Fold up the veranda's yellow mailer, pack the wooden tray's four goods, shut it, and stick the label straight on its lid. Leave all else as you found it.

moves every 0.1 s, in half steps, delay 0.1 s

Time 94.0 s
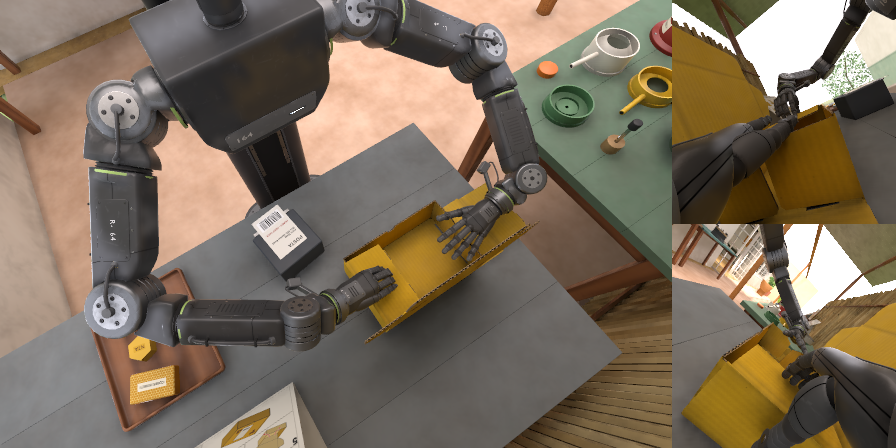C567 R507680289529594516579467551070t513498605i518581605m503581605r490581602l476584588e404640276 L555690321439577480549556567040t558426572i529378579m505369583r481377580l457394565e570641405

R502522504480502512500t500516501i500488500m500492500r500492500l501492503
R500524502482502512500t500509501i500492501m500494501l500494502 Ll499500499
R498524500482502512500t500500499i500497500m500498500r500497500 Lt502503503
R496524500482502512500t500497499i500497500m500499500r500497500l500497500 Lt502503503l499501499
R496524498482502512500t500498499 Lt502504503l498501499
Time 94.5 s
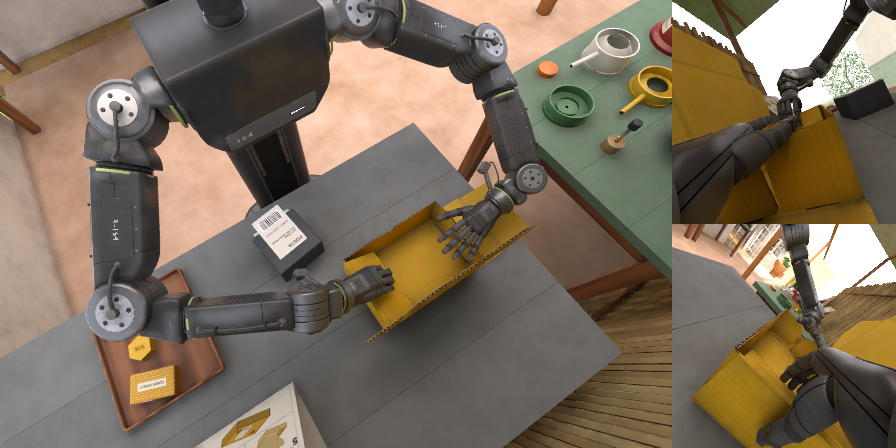C567 R507685290521598502582481553053t513508606i518574606m503574605r490572602l477574592e407637274 L555690321439577480549556567040t557426572i529378579m505369583r481377580l458393564e570641405

R494522498480502512500i500497500m500498500r500497500l500498500 Lt502504503l498501499
R492520496480502514500t500501500i500497500m500498500l500498500e512486494
R488518494480502514500t500502500i500496500m500497500r500497500l500497500e512482492 Ll499501500
R486516492480504514500i500496500
R488512492484504512500t500502499i500496500m500498500r500498500
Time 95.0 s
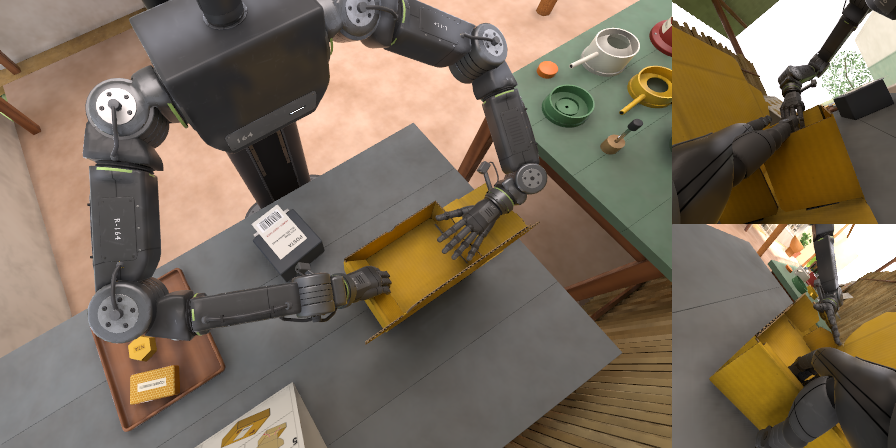C567 R506689289512598487584496554052t513507606i518572605m503572605r490569602l477570592e410635273 L555690321439577480549556567041t558427573i529378579m505369583r481377580l458393565e570641405

R492508494t500503499i500496500m500498500r500498500l500498500 Ll498501500
Rt500503499i500495500m500497500r500497500l500497500
R498504500498500502500t500504500i500493500m500495500r500495500l500495500 Lt501503502
R500502500t500505500i500493500m500494500r500499500l500495500
Rt500506499i500492499m500494499r500499500l500496500
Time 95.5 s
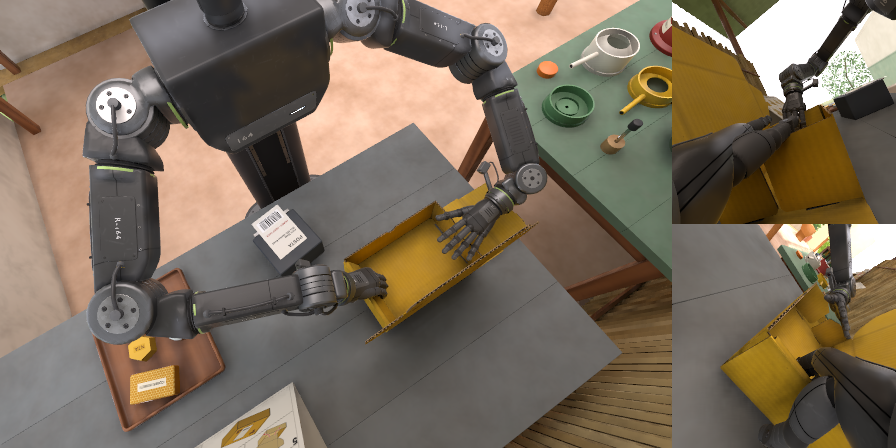C567 R504691288507598480585505552044t513511605i518568605m503568605r490565602l477565592e410633273 L555690321439577480549556567041t558427573i529378579m505369583r481377580l458394565e570641405

Rt500508499i500492499m500494499r500499500l500496500 Lt501503502
Rt500508499i500491499m500493499l500496500
Rt500508499i499491499m500493500r500498500l500496500
Rt500508499i499490499m500493500r500498500l500496500
Rt501508498i500490498m500493499l500496500
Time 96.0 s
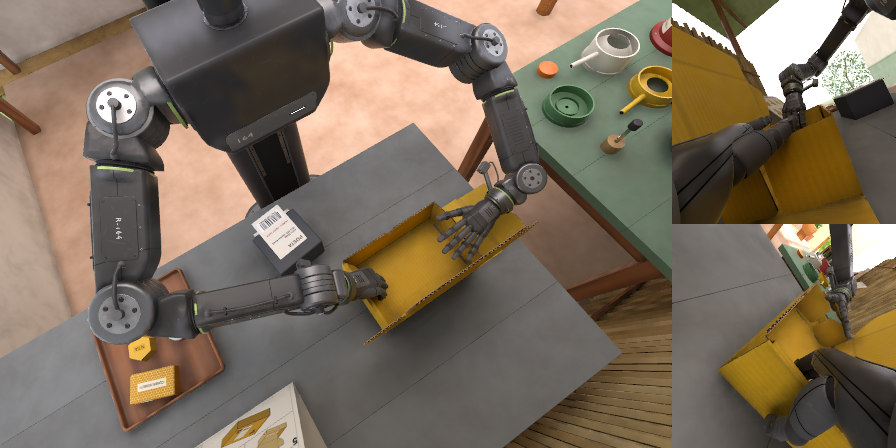C567 R504691288507598480585505552026t513522604i518561605m503561605r490563602l477559592e411633273 L555690321439577480549556567041t558426573i529378579m505369583r481377580l458394565e570641405

Rt501509497i500489498m500492498r500498500l500495500 Ll498501500
R496502498504498492500t501511497i500488498r500498499
R492500498512496482500t501513497r500497499
R490500496517494474500t501514496i499488497m501493498l500499500
R488500494519492470500t501516495i499487496m501492498l500498500
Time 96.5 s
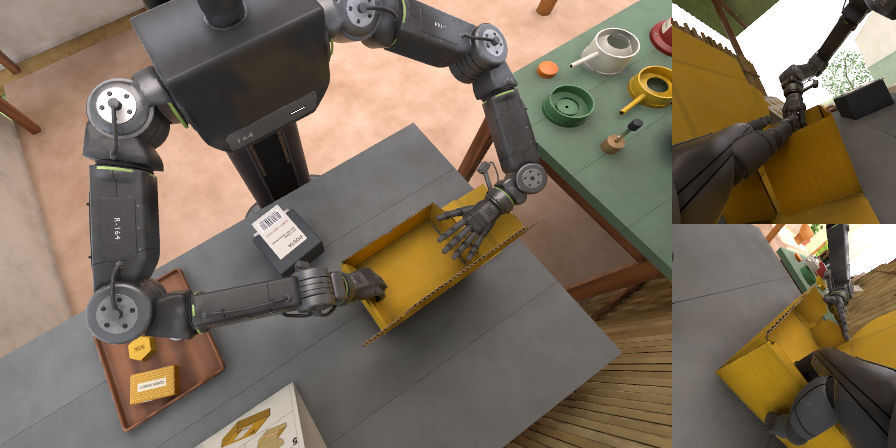C567 R504691288511598482585500553022t513523603i518558606m503557605r490560601l477553592e409634273 L555690321439577480549557566041t558427573i529378579m505369583r481377580l458394565e570641405

R492502494515494476500t501517495i500485496m501491498r500499500
Rt501517494i500485496m500490497r500499500l501498500
R498502496504500494500t501518494i500484496r500498500
R498502498t501519493i499484495m500489496l501497499 Lt501502502
hold
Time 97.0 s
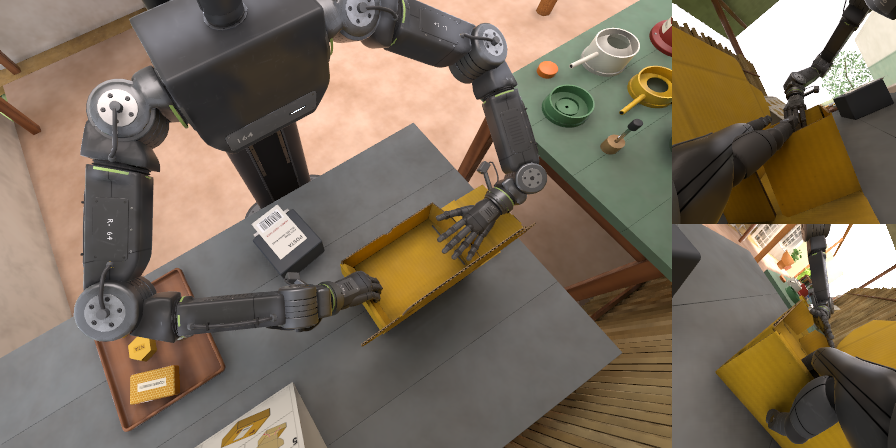C567 R503690287525597492581484556018t513526603i518557606m503556606r490558601l477553592e402637274 L555690321439577480549557566041t558427573i529378579m505369583r481377580l458394565e570641405

Rt502522492i499482494m500489496r500498500 Ll499501500
Ll499501500
Rt502524490i499483494m501489496r500498500 Ll499501500
hold
Rt503525489i499484494m501491497r500498500l500498500 Lt500501502l498501499
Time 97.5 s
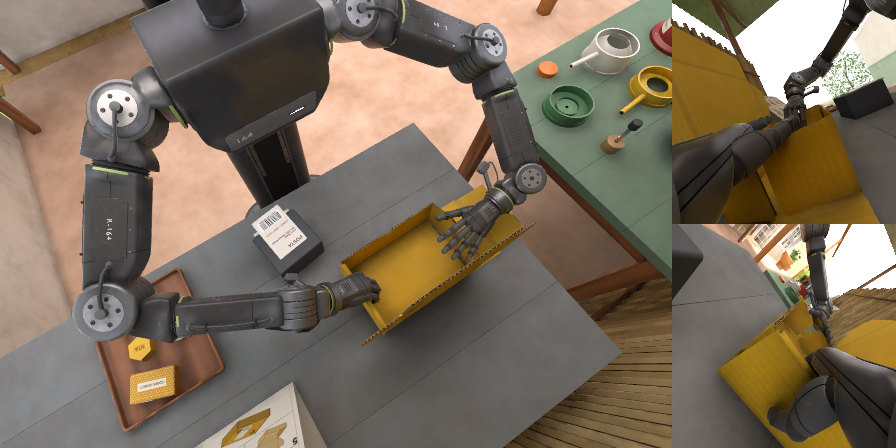C567 R503690287525596492582483556010t513528603i518551605m503551605r490555601l477552591e402637274 L555690321439577480549557566041t559427573i529378579m505369583r481377580l458394565e570641405

Rt503525488m500492497r500498500 Ll498501499
Rt503526487i499486494m500491497r500497500 Lt500502502l498501499
Rt503526487i499485494 Lt500501501l498501499
Rt503527486m500491496r500497499 Lt500501501l498501499
R502500502502500496500i501485493 Lt500502501l498501499
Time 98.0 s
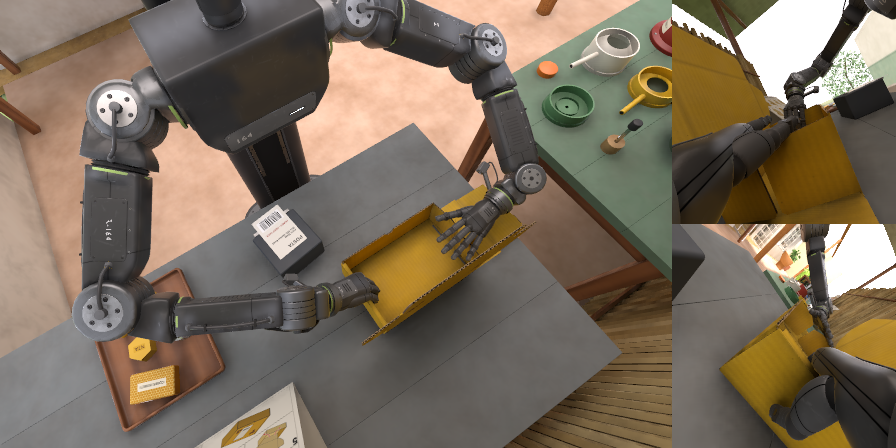C567 R503691287525596492582483555004t513531602i515547604m504548605r490552601l477551592e402637274 L554690321439577479549557566041t558426573i529378579m505369583r481377580l458394565e570641405

R502500500506498490500r500498500 Ll498501499
R500500498508496484500 Ll498501499
R500502496506496486500 Ll498501499
R502502498504498492500i503485493m501491495r500498500 Lt501502502l498501499
Ll498501499
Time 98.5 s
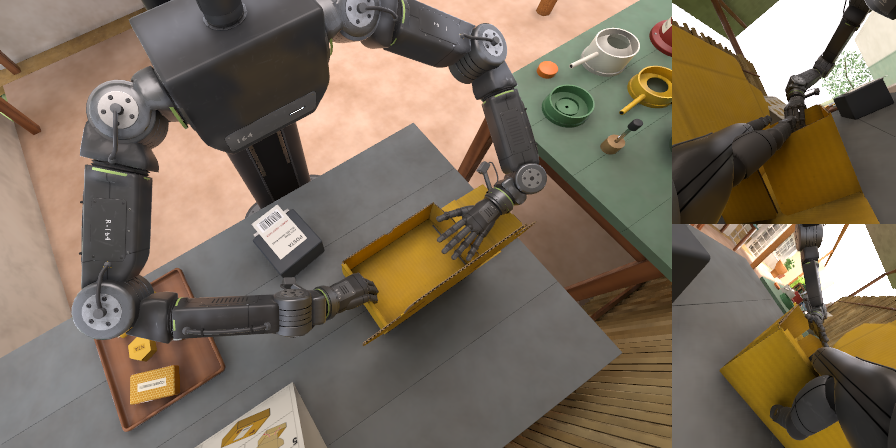C567 R502691287531595496579476556004t512531602i514547604m503547605r490550601l476551592e400639276 L555690321439577480549557566040t556426572i529378579m505369583r481377580l458394565e570641405

Ll498501499
Lt502503502l498501499
R500500500498502502500t503523489i501487495r500498499l500498500 Ll498501499
R498504498494502510500t503519492i501489496m501493496l499498500 L498508502t502503502
R498510496488504518500t502516494i501491497m501493497r500499500 L498506502t502503502
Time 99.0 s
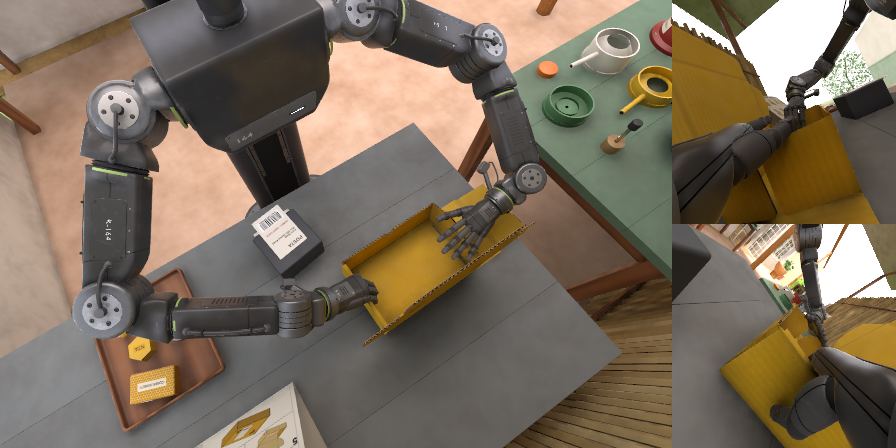C567 R503691287531595496579477556004t512531602i516547605m502548605r490549601l477551592e400639276 L555690321439577480549557566040t557426573i529378579m505369583r481377580l458394565e570641405

R498518496488506522500t502513495i501492497m501494497 L498504500t502503502
R498528496488506518500t501511496r500499500l500498500e524486493 L498504500
R498536496494504512500t501509497i500492497 L498504500
R496538496t501508498l501497499 Ll499500498
R494532496t502510496i499491496m501495498 Ll500500498
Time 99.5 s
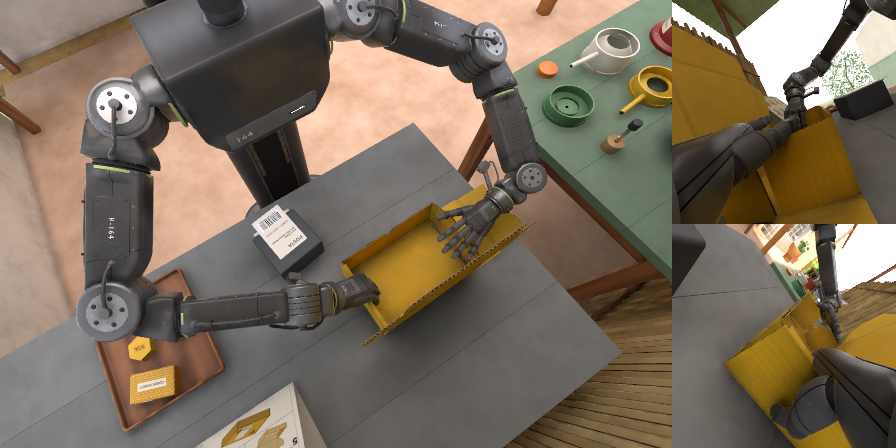C567 R503693286520597488583490555004t512531602i518548605m503548605r489550602l476550592e404635274 L555690321439577480549556567041t558427573i529378579m505369583r481377580l457394566e570641405

Rt502511496i499492497
hold
Lt500501500l500500498
Rt502511497m500496499l501500500 Ll500500498
Rt503516494i500490496m500494498r500498500l501499500 Ll500499498
Rt504526486i500484492m500491496r500497499 L498510498t501500500
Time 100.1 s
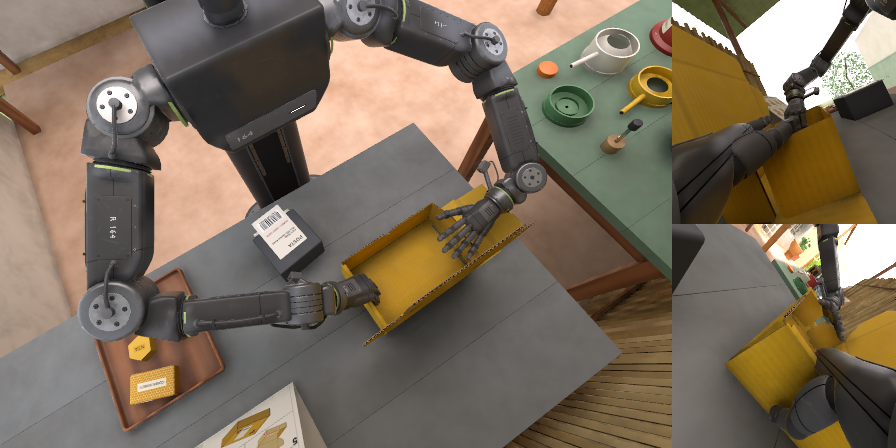C567 R503693286518598487583492555005t512530603i517547605m503548605r489549602l477549591e405635274 L555690321439576480549556567041t557427573i529378579m505369583r481377580l458394566e570641405

Rt505528485i499483492r501496499 L494512496502498500500t501501501l499499497
Rt505529485i500482492m501489496 L484512490502490500500t501500501l499500497
Ri501482492 L474510483502484500500t501501501e489516524
L468510479502478500500l498501499e485522528
R494522496t505529484m501490495 L468508479502478502500t501502501e485522526
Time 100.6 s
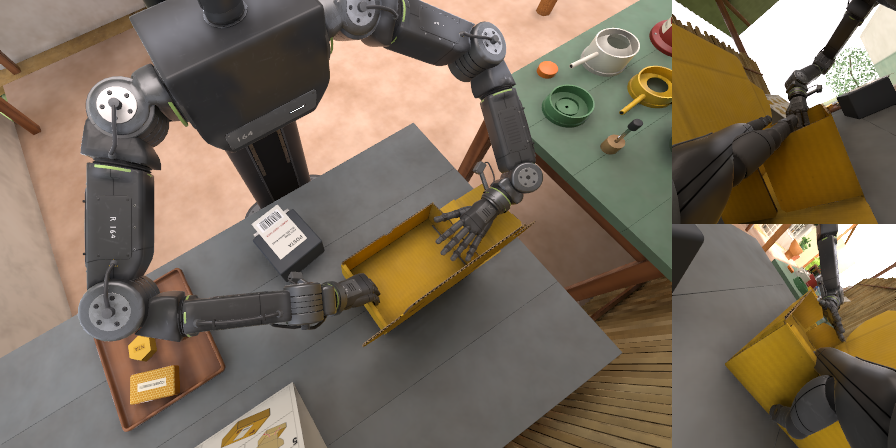C567 R503693286518597487583492555003t512531603i519547605m503547605r490548602l477549592e405635274 L553690320440577477546556569040t558426572i529378579m505369583r481377580l459393564e569641407

R494510496 L478508484
R494500496 L488504492t500502502l498501500
R494496496 L496488502502500502500e500500508
R488496496 L502470516502504502500l499501500e502490518
R470496499500502498500 L511452544t499500500l499501499e507470540
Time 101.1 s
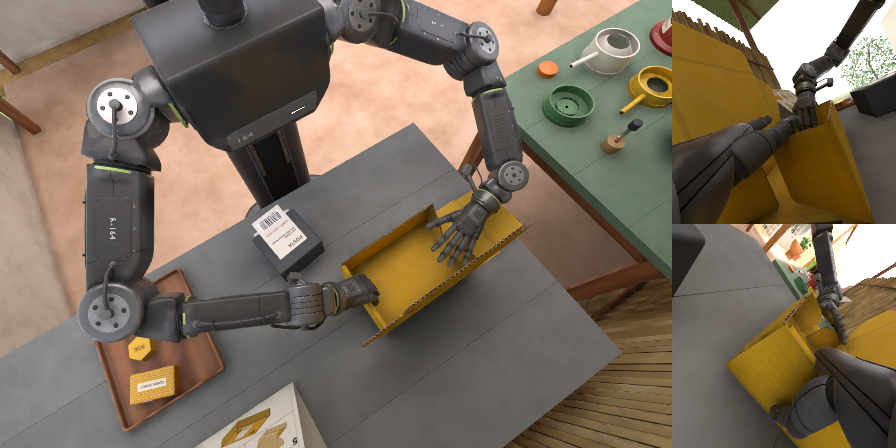C567 R502693286517598487583492555003t512531603i516547605m504547605r490548602l477549592e405635274 L549690317442577471539556573042t559427573i529378579m505369583r481377580l458394565e568644411

R450496503500506498500 L525446565500506496500t499499499l501501501e507458554
R438498505500506498500 L537458563498510488500l501501501e507464542
R434500503500506498500 L545472545498518480500t500499499
R434502503500506498500 L547486529497522470500
R440502503500506500500t502520491i500488495m500494497r500498499 L548490519497526464500
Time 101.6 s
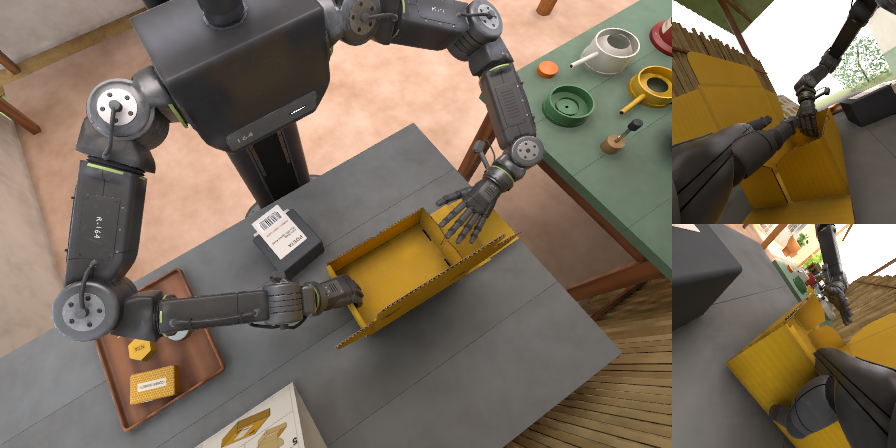C567 R493692286518597486585492552003t513531603i516547605m504547605r490548602l477548592e395634274 L555681327445580475546554570041t558427573i529378579m505369583r481377580l458397571e569637419

R458500503t500505498i500497499m500498499r500499500 L544492517497526462500l500498498
R480496502t500499500i500501500m500501500r500501500l500501500 L544494517499526460500
R496486502t500499500i500502500m500502500r500502500l500502500 L546496517501524460500
R504466504t500499500i500503500m500502500r500503500l500503500 L550496519505522458500
R502430504i500503500m500503500r500503500l500503500 L554496523511516458500
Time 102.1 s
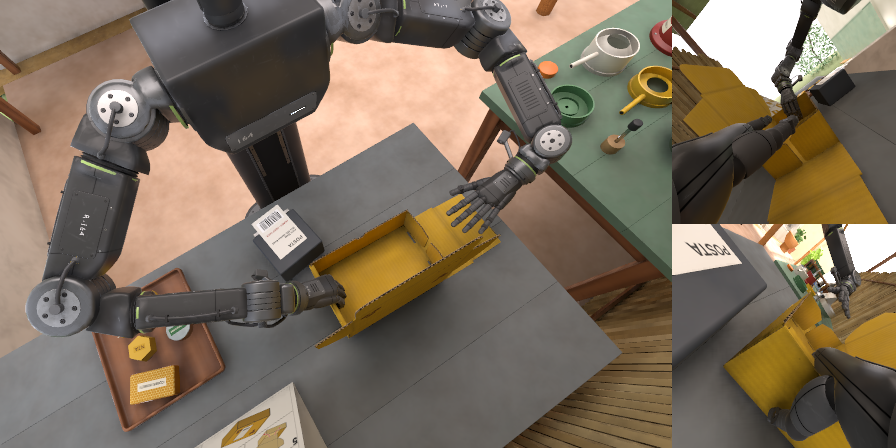C567 R485692286517598486586492550008t512527604i516548605m504548605r490548602l477549592e387632276 L566680331465592482572539558041t558426573i529378579m505369583r481377580l458396569e571633416

R502400502t500495500i500507500m500508500r500507500l500507500 L557498527515512456500
R500388502t500490501i501509501m500510500r500509500l500508500 L561500531521506458500e510466500
R506400504504502502500t500492501i501508500l500508500 L563502533523504458500e512460498
R524434513512508512500t500496501l500506500 L563502533525502459500e512460494
R544470521520512520500r500502500 L559504533527502459500e508468496
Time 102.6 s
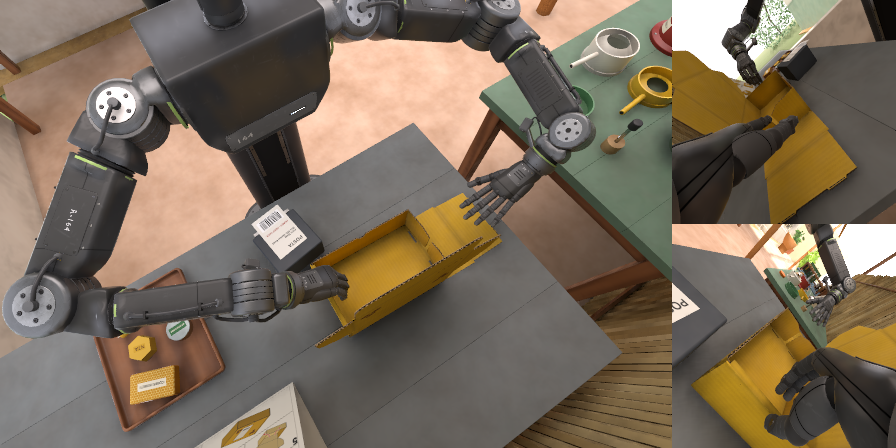C567 R486672286517598486586492550026t512520604i517558605m504558605r490558602l477559592e386624274 L580680338494600495584507553041t558426573i529378579m505369583r481377580l458396569e574627416

R565490529523516527500 L557504531527502461500e508470492
R579506536521518524500e610500480 L553508529527504461500e508474490
R587526542514518514500e610510488 L549514527525504459500e504480492
R585554544506518506500 L544524523525504459500e504486488
R567584537500514500500 L540534521523506458500e504492484
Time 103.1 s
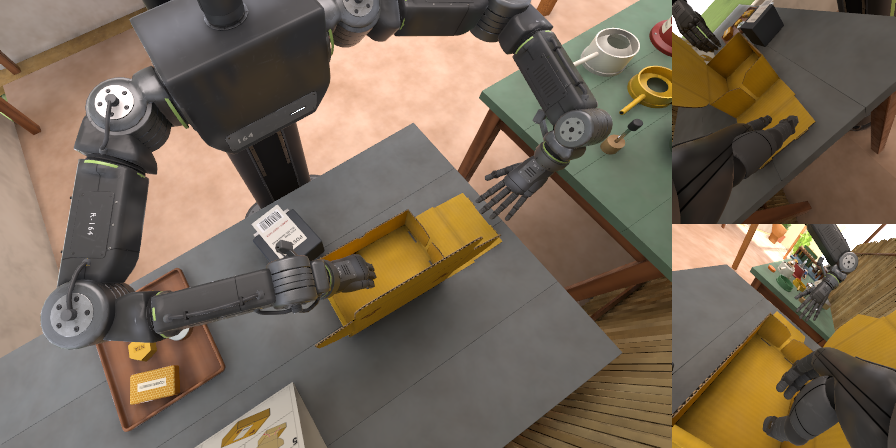C567 R499670292500600500592500539028t512519605i517560605m504560605r490560602l477562592e405623270 L594681345524596515582472549041t558426573i529378579m505369583r481377580l458396569e575621414

R545606527 L532538515521506462500
R522614514498504498500 L520526508513504474500
R508606506
R498580504
R496552502
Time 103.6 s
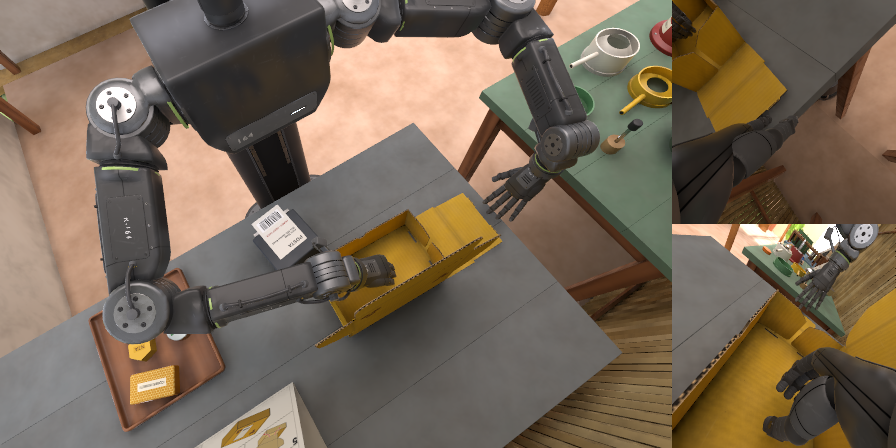C567 R509690298499600500594501533028t512519605i517560605m504560605r490560602l477562592e417634273 L601687348546585526574447542041t558426573i529378579m505369583r481377580l458396569e576620411

hold
hold
hold
hold
hold
Ri501500501m499501500
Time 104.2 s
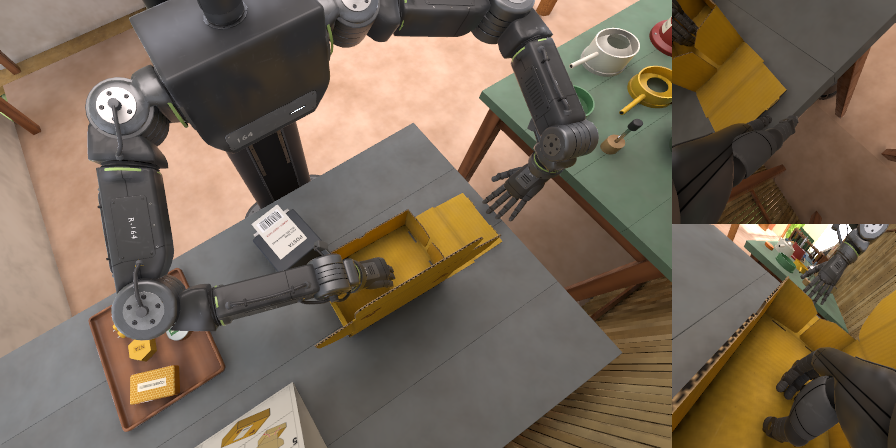C567 R509695298500600500594500533028t512518605i517559605m504559605r490560602l477562592e417637274 L601687348546585525574447542041t558426573i529378579m505369583r481377580l458396569e576620411

Rt501501500
L498500502
hold
Ri500501500m501500500
Rt500502500
L500502500502500500500
hold
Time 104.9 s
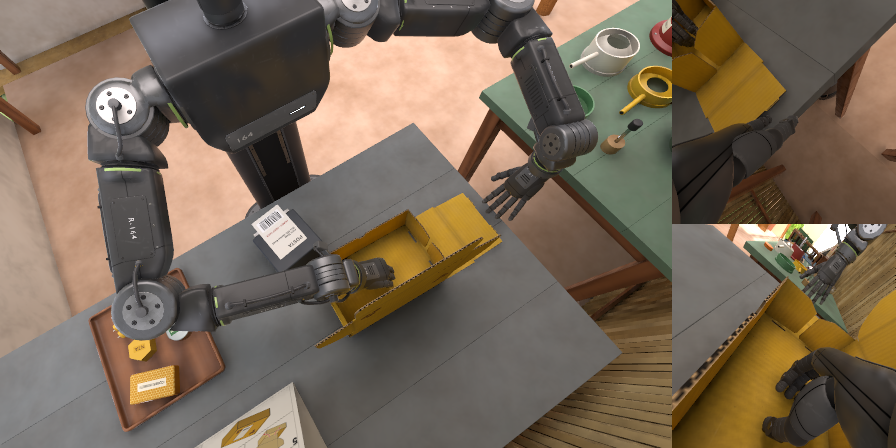C567 R509695298500600500595500533029t513518604i518559605m503560605r490560602l477562592e417637274 L601687348546585525574447542041t558426573i529378579m505369583r481377580l458396569e576620412

Ri500501501
Rt500502500m500499500 L498510496
L494522492500502500500
L492526490
Ri500502500 L488518490
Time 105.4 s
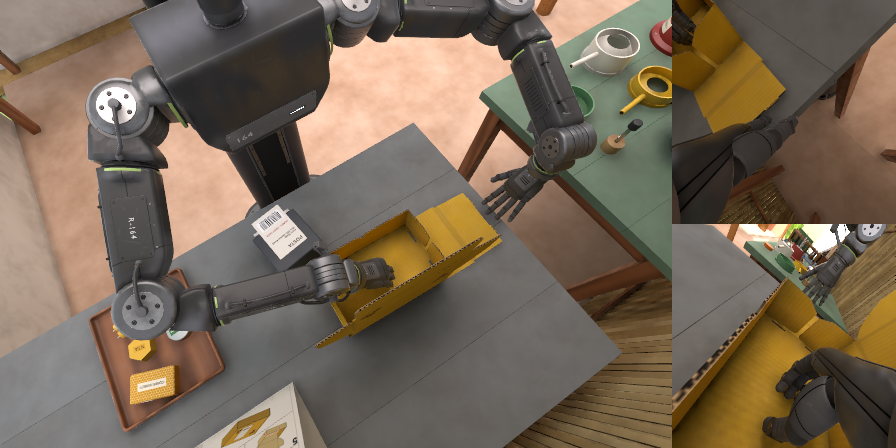C567 R509695298500600500594500533028t513518605i518559606m504560605r490560602l477562592e417637274 L600688348546585526574447541041t558426573i529378579m505369583r481377580l458396569e576621411

Rt500503500 L484510490m500499498
L482508490m499499498
R498516500506500506500 L488512494496500508500
R500514498514500512500 L498516500490500520500m499498496
R500512496520500516500 L506522504483500532500m499496494
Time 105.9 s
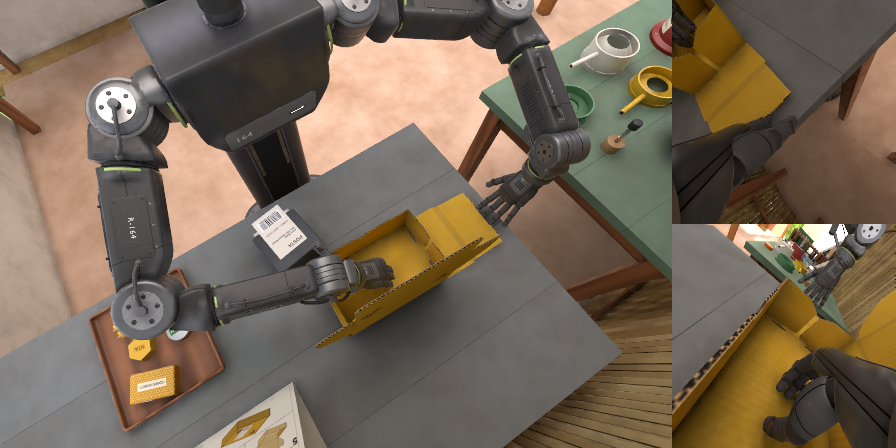C567 R509695298499600501595500533028t512519605i517560605m504559605r490560602l477562592e417637274 L598690346544586524576450542040t558426573i529378579m505370585r481377580l458396569e576622410

R500512496522502520500m500501501 L508520504481500536500m499495492
R498510496522502520500t501500500 L506512502479500538500m499494491
R498510496522502522500t500499500i501503501m499503502 L502500502479500538500
R498510496524500523500t500498500r499500501 L496484498477500538500m500497494
R496510496524500523500i500499500m499504503 L488470494479500536500m500498495
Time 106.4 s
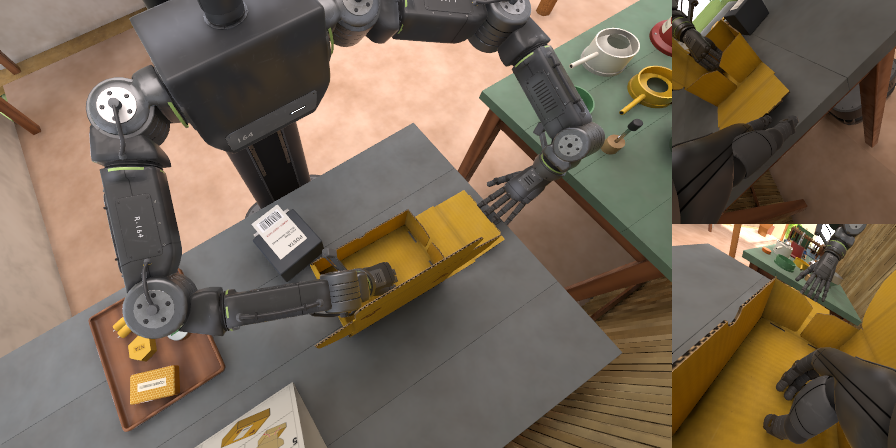C567 R510695298487598516594507532026t513520605i518561606m504558604r490560601l477562592e422636275 L598693346519598511585478547041t558426573i529378579m504368582r481377580l458396569e575624410

R496512498518500518500r499500502 L474452485481500534500m501498496e504490498
L460438477483500530500m501498495e504478506
Rm500505502 L443430469487500524500m501498495
Rm500506502r499501503 L427428460490500520500m500497493
Rm500507502r499502503 L415434454492500516500m500496492
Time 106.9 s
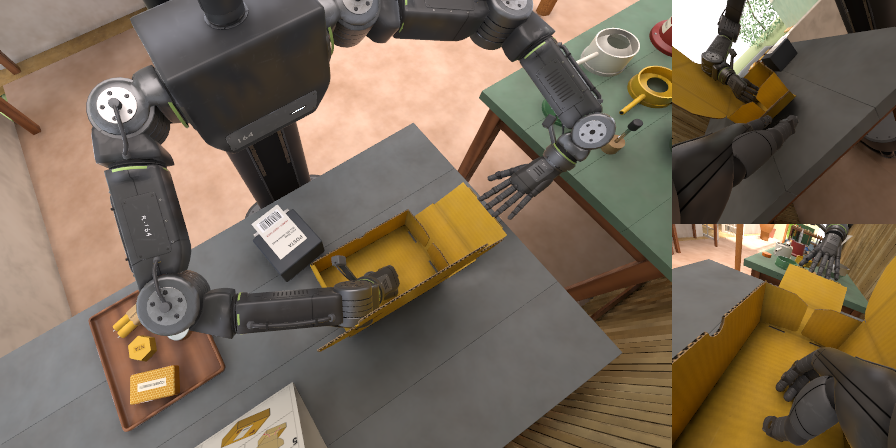C567 R511694297478594526593513534027t513519605i518560606m503557605r490559601l477562592e426637276 L591683342496600497588505548041t558426573i529378579m505368582r481377580l458396569e576622411

L407442450494500514500m500496491
L401456448494500514500m500496492
Rm500506501r498503503 L397468444494500512500m500497492
Rm500506501 L395484444494500510500
Rm500506501 L397496444496500508500m500498494e503506474
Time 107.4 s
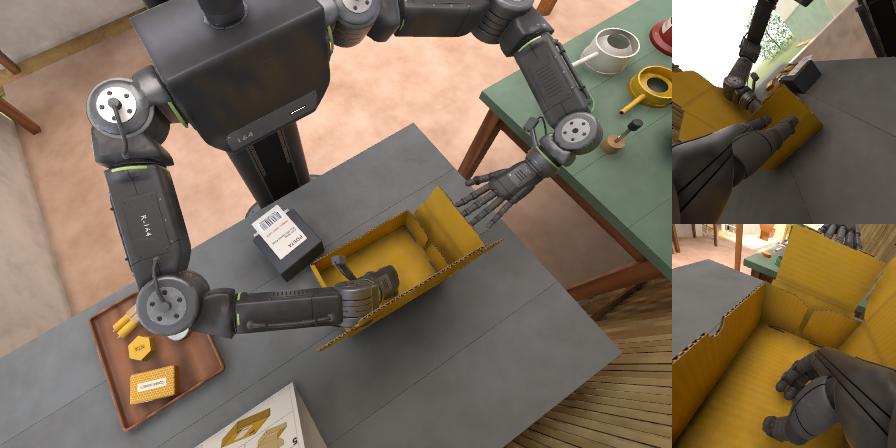C567 R511694297478594526593513534028t513519605i518560606m503559606r490559601l477562592e426636276 L571671331486599492586516548043t558426573i529378579m505365577r481377580l458396569e576621411

Rr498504503 L423502458m500499497e503504476
Rm500503501 L456502477498500504500m500500501e500506488
Rr498505503 Lm500501502e500504498
Lm500501503
Rm500501501 Lm500501503
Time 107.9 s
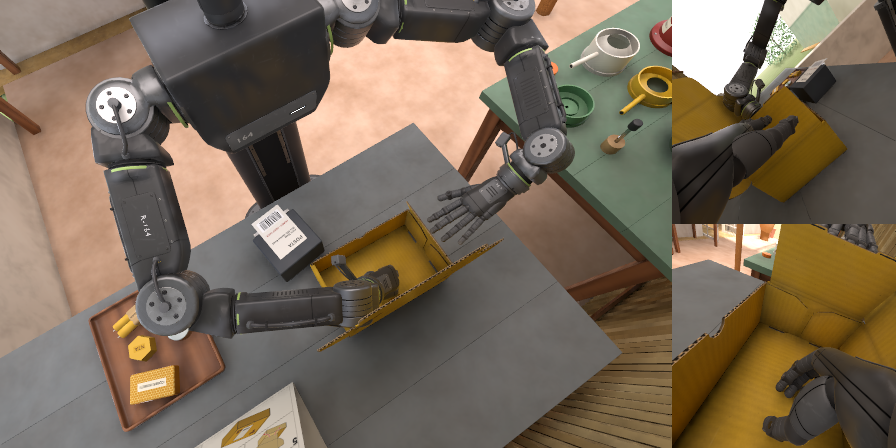C567 R511693297478594526593512534030t513519605i518560606m503562606r489558602l477562592e426636276 L557671323482598490586520547043t558426573i529378579m505365575r481377580l458396569e576622408

R490518500m500501500r499506502 Lm500501504
Lm500503506
Rm499500500r499507502 Lt502504503i499502502m500504506
Rm500499500 Lt505520513i496510511m500508510r501502502l501500501
Lt494547528i493517517m499523520r503509510l504503505
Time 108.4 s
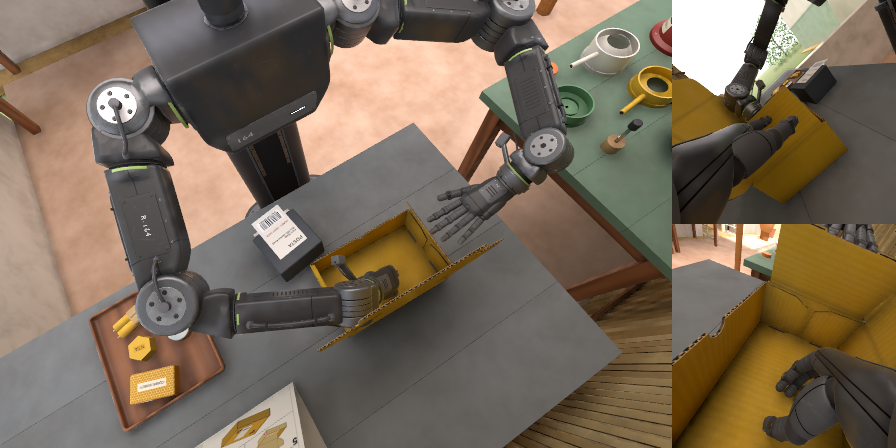C567 R511693297478594526593513534030t513519605i518560606m503562606r490559602l477562592e426637275 L557671323482598490586521547042t558427573i528379580m505367580r481377580l458396569e576622408

Rm500498500 Lt467569529i491523518m499533522r506520516l510508511
Rr498507502 Lt456563518i493521513m499530515r507524515l512514514
Rm500498500 Lm500521506r505520510l511510510
Lt483520497m500512502l508505504
Rr498507503 Lt490508498i500502501r501507502l505502502
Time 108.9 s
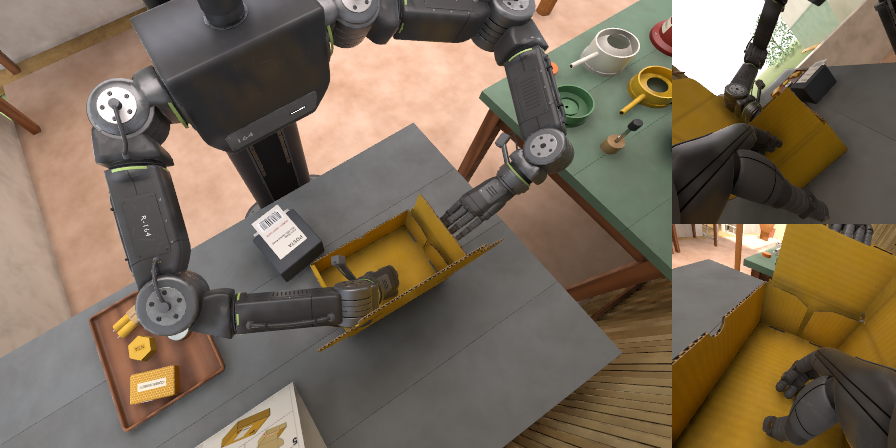C567 R510693297478594526593513534029t513519605i518560606m503561606r490559601l477562592e426637275 L557671323482598490586521547081t523503606i518409603m504405604r489403600l471408583e576622408

Rm500499500r498508503 Lm500503501l503503502
Lm500502500
R490518502496500500500 L482486494498500504500
R490520504486500492500e480496496 L456464487496500508500
R488520504478500484500 L434470479492500516500m499498500
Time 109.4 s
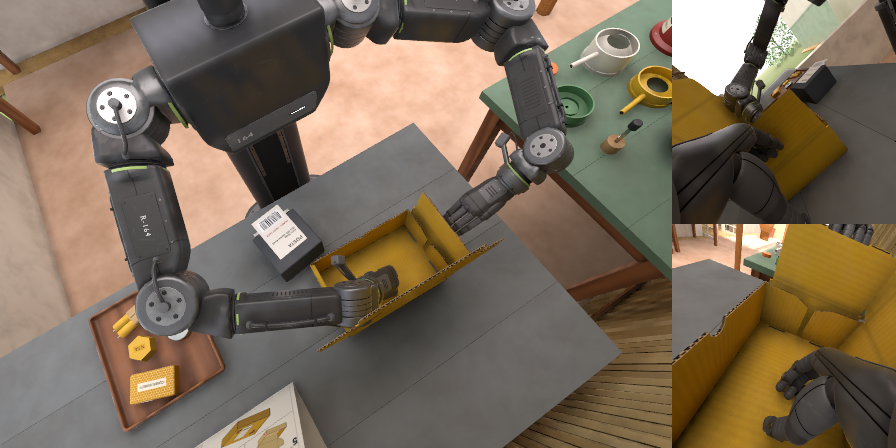C567 R510694297479594525593512534028t513519605i518560606m504559605r490560601l477562592e426637275 L557670323481598490586521547081t513510603i518411604m504413605r490410602l476412585e576622408

R486520504474500477500m500501500 L427500468485500526500t500498501i500502501m499500500r500502500l500502501
R488520504473498475500 L431536464485500528500t500499500i500501500m500499500r500501500l500501501
R490518504473498475500 L439558467490500522500t500497501i500501500m501500500r500501500
R492516504478498482500m499500501r498507502 L451562473496500510500m500499500r500503500l500503502
L462554481500500498500t500491503i500505502m500501500r500506500l500505503
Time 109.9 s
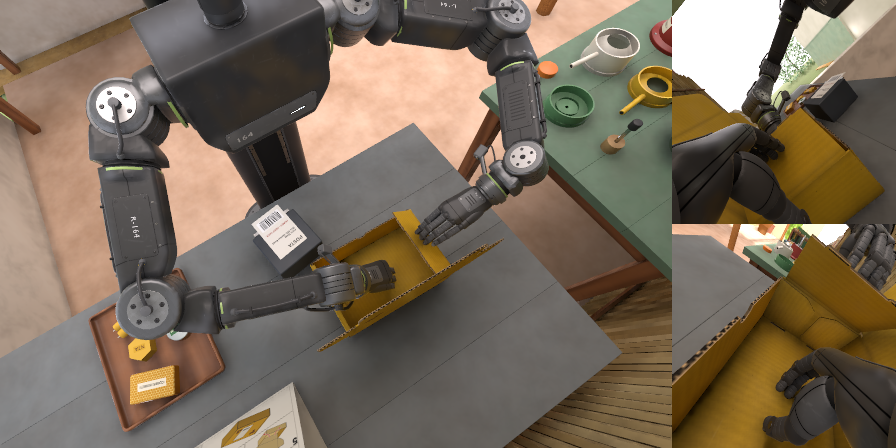C567 R510695298496600506595502533028t513519605i518560605m504560604r489562603l477562592e419636274 L542671317467592482581538545081t513509604i518413605m503415606r490412602l476413586e575627405

R494514502494500498500r500499500 L472544487502500490500t500482503i500510502m500505500r500506500
Rr502495498 L480534492502500484500t501468501i499517502m500509500r500506500l501504502
Rr502494498 L486526494500500480500t501472500i499515501m500509500r500504500l501503501
Rr501495498 L488520496500498478500t501473496i500516500m500509500r500504500l500504502
L488522498500498478500t501475495i500514500l500502501
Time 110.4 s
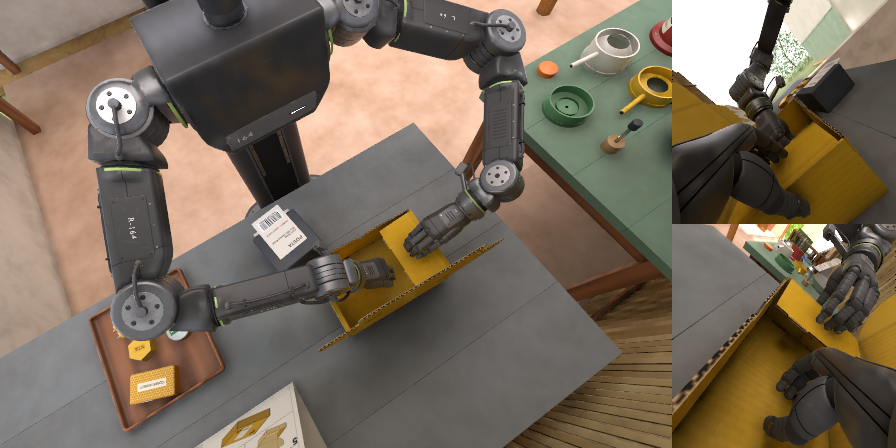C567 R509695298500600500595500533028t512519604i518560605m503560605r489563603l477562592e417636274 L537680314472594482583533545050t513487607i517426607m503423605r490420602l477419590e574631401

L488526498500498478500t501481495i500509499r500504500l500503501
Ri500501500 L490528496500500478500t502481494i500507498m500503499r500505500l500504501
L494530498500500480500t503476491i500519496m500512498r500506500l500504501
Rt501504500i500502500 L496528500500500480500t501489498i500508499m500505500r500501500l500501500e502492492
Rt502504500i500503501 L498528502500498480500t500500502i500499501m500499501l500498499
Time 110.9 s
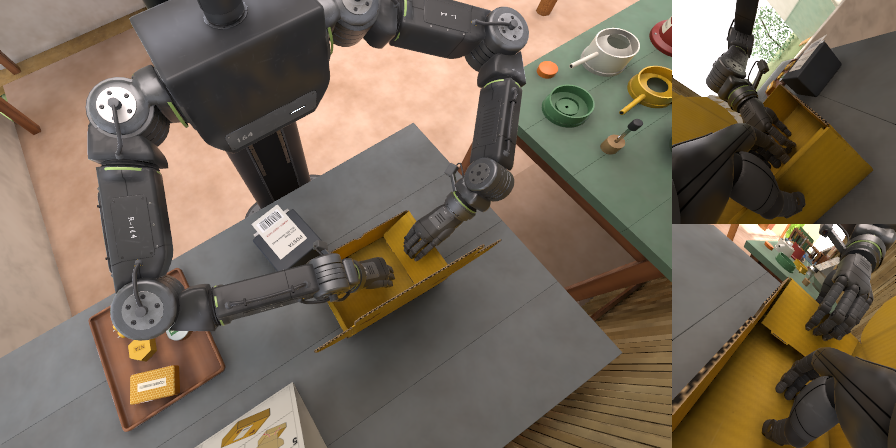C567 R509695298500600500595500533030t512516605i518558605m503559605r489560602l477562592e417636274 L537684314489598483587518546033t513480604i517436606m504432605r490427602l477425591e575629401

Rt502505500m501502501 L500526500500498478500t500500502i500496501m500497501r500501500l500501500
Rt502505500 L504524502500496478500i500501500m500501500r500501500l500503501
Rt502505500i500503501 L510520506501496476500t500498499i501507499m500505500r500506500l500509501
Ri500503500 L516518508503496474500t500499498i500506499m500505500r500511500l500512500
Rt502505499 L514512508502496478500i500504499m500505500r500511500
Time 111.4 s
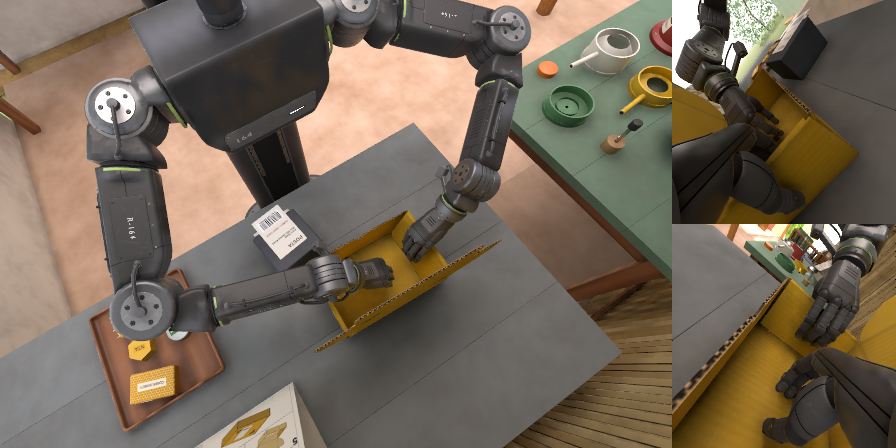C567 R509695298500600500595500533030t512517605i518559605m504560605r489560602l477562592e417636274 L537689315505598483588504548032t512479606i517436606m504435605r490428602l477429592e575628400

L510508504t500502499i500503499
Rt502505499 Lt500501500i500503499m500502500r500501500l500501500
Lt500497500i500502499m500501499r500499500l500506500
Rt501503500m499499500 L506506502i500501500m500501500
Ri499500500 Lt500496500i500500501m500501500l500505500
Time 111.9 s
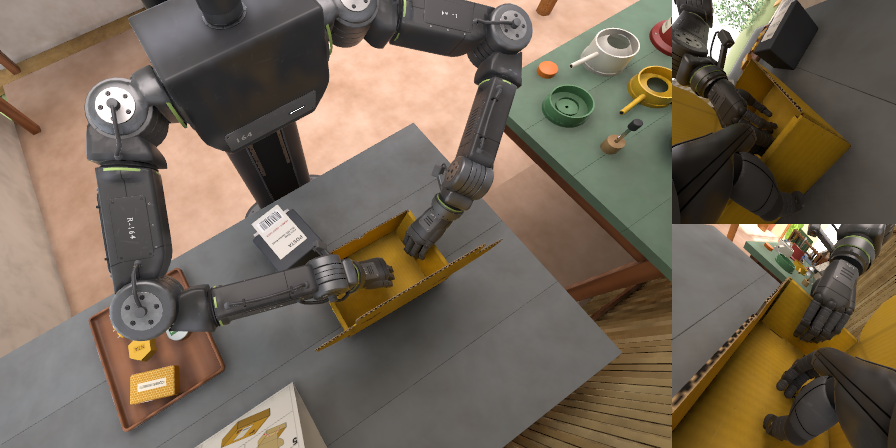C567 R509695298500600500595500533028t513520604i518561605m504561605r489560602l477562592e417636274 L539690315514598484587495549031t512480604i517435605m503436605r490437602l477439591e575627400

Lt500496500i500500501m500501500l500503500
Rt501502500i500499500 Lm500501500l501500500
Rt501501500 Lt500497500i500501499
Lt500497500m500501500
Ri500498501m500499501 Lt500497500
Lt500497500i500501500m500501500
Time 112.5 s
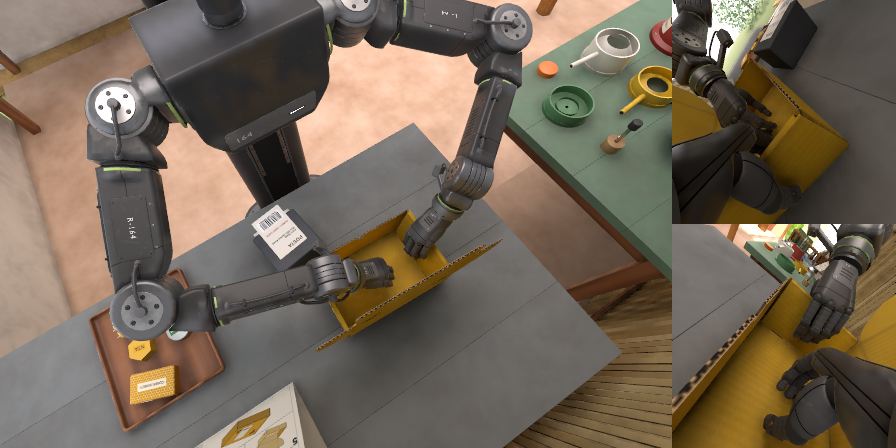C567 R509695298500600500594500533028t513520604i518561605m503560605r489560602l477562592e417636274 L539690315515598484587495549026t513473604i517433605m503434606r490436602l477442592e575627400

Rt500501501 Lt500497500i500500501
Ri500499500 Lt500501500l500496500
Rt500499500 Lt501487495i500509499m500505499r500502500
Lt503475488i500516497m500509498r500504500
Lt504468482i500520495m500512497r500505499l500500501
Rt499499500m500501500 L504502502498502508500t504470483r500506499l500501500
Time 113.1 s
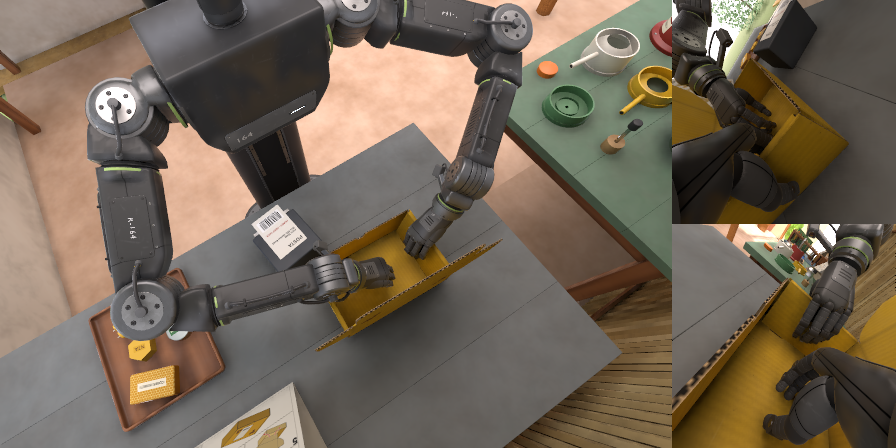C567 R509695298501600500595499533026t513520604i518560606m503559605r489560602l477562592e417636274 L539690316515598484587495549021t513469603i518435605m503435605r490437602l477438592e575627400

Rt499499500 L506502504492506518500t504470483l500502500
L508502506485506528500i499518496
Rt499498501 L508500506483506530500t504472484m501510497r500505499
L506500504483506528500i499517496m501510497r501506499l500502500
Rm500502500 L502498502485506524500t504475486m501509497r501506499
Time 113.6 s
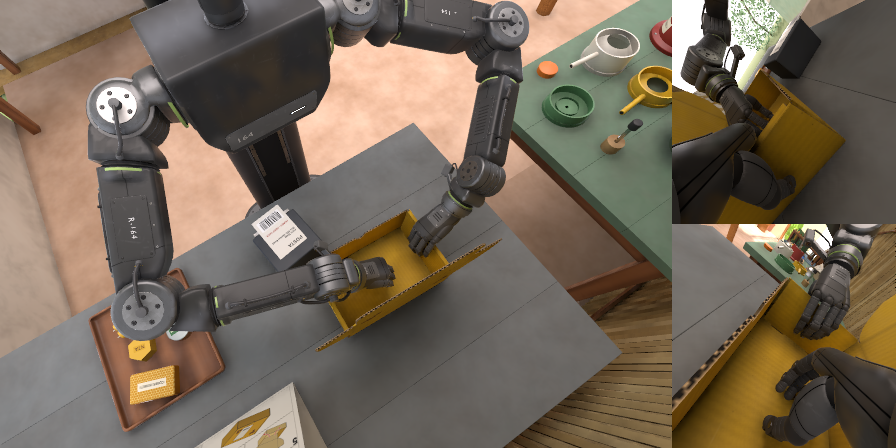C567 R509695298500600500595500533027t513519604i518559605m503559605r489560602l477562592e417636274 L541691317499597476588512546009t513462601i517441605m503440604r489440601l477440592e575628404

R496514498i500501500 L500498498490504518500i500512496m500505499r500503500l500503500
L500496500494502512500t503476486
Rt498498500m500499500 Li500510497
Rm500499500 Lt503474485i500509497r500502500l501502500
hold
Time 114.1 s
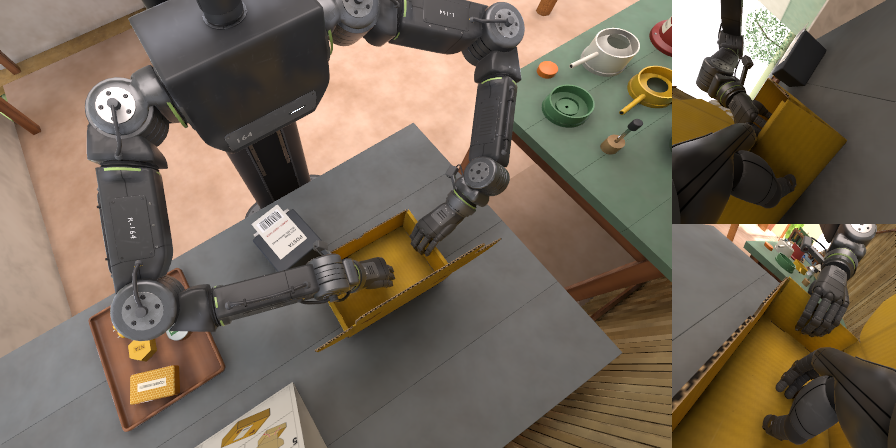C567 R509695298500600500595500533027t513520605i518559605m503560605r489560602l477562592e417636274 L541691316491596472588521543005t513462602i517446604m503445604r490444601l477442592e574630406

Ri499501500
L498500498500500500500t502480490i500506499m500501500
Rt498498500 L496504498506498488500t501483492i500504499l500501500
Ri500501500 L494512498508496484500t501486494i500503500m500500499
Rt498498500 L494520496508496484500t500489495i500503499m500500499
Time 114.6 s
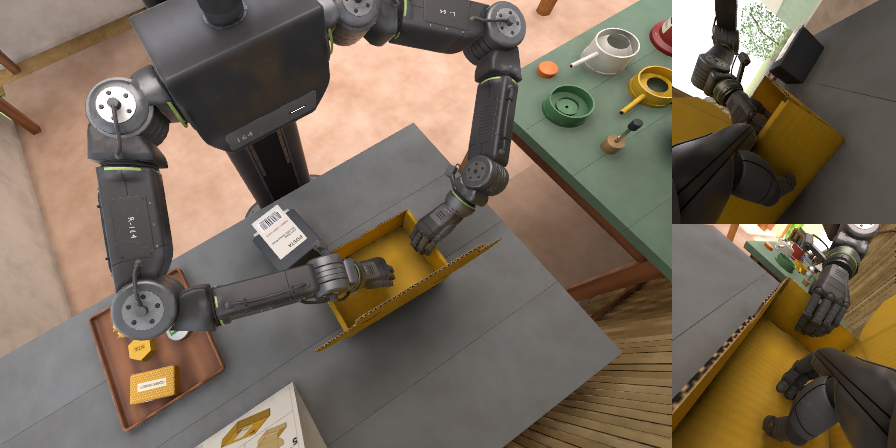C567 R509695298500600500595500533028t513519604i517559605m503560605r489560602l477562592e417636274 L541691316496597474588515544005t513461602i517444604m503444604r490444602l477442592e574629405

L494530496506496490500t500491496i500503499
Ri500502501 L496536498t500492497i500502500m500501500
Rt499502500i500500501 L496532498t501493497r500502499
Rt500507499i500497500m500498500 Lt502490496i500502500r500501500
Rt501512498i500495499m500497499 L498528500i500502499
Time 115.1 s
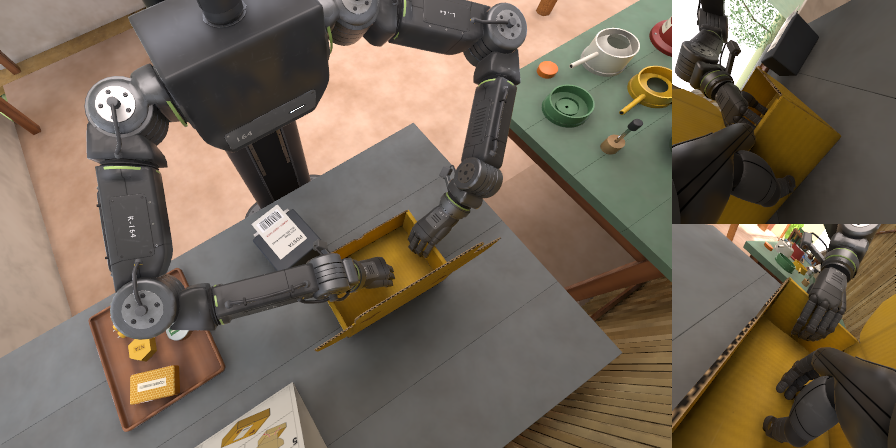C567 R509695298500600500595500532027t513519604i517559605m503559605r489560602l477562592e417636274 L540693316502597477588509547006t512463602i517444604m503444604r490444601l477442592e575629403

Rt501510498
Rt500504500i500497500m500499500
Rt499491502i501502501m500503501 Lr500502500
Lt503490496m500500501
Ri501503501 L498518498t504481490i500507498m500503499
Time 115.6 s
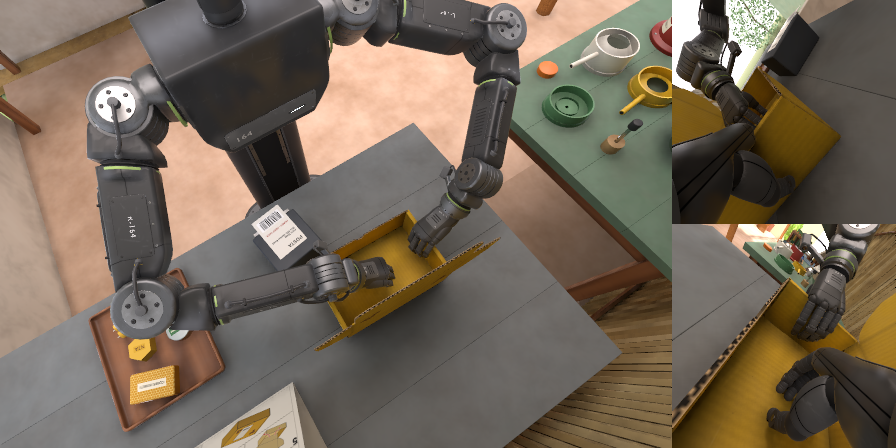C567 R509695298501600500595499532020t513526603i517558605m503558605r489560602l477562592e417636274 L540693316502597477588509547006t512463602i517445604m503444604r489444602l477442592e575629403

Rt499492501 L498504498t505475485i500511496m500505498l500501500e502494496
Rt499491501 L498500498t502488494i500505499m500502499r500501500
Rt499490501 L496500498t500501500i500499500m500499500r500500499l500499500
Ri500504501 L496500498t500502500i500498500m500498500r500499500
Rt499491501 Lt500502500i500498500m500497500r500498500l500497500
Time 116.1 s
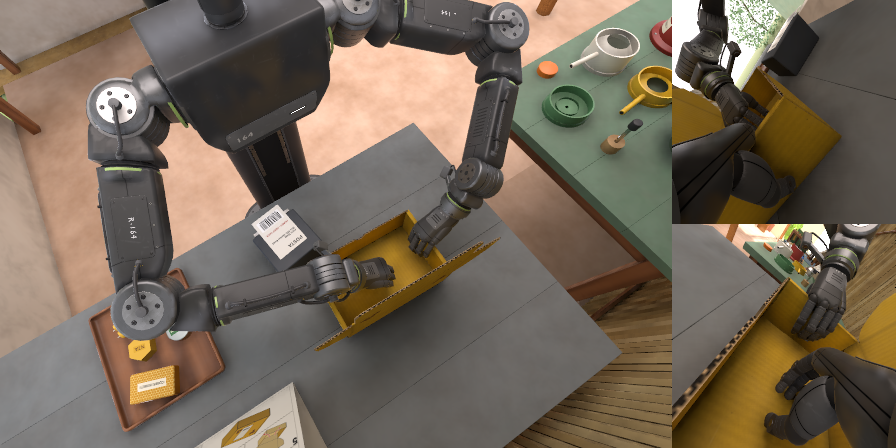C567 R510695298501600500595499532025t513521604i518558605m503559605r489560602l477562592e417636274 L540692316502597478588509547007t512464602i518444604m503444604r489444602l477442592e575628403

Ri500505501m500501501 Lt500502500i500497500m500497500r500497500l500497500
Rt499492501 Lt500503500i500496500m500496500r500496500l500496500
Lt499503500i500498500m500498500r500498500l500498500
Rm500501501 Li500501500m500501500
Ri500505501 Lt500510502i500501501m500501501
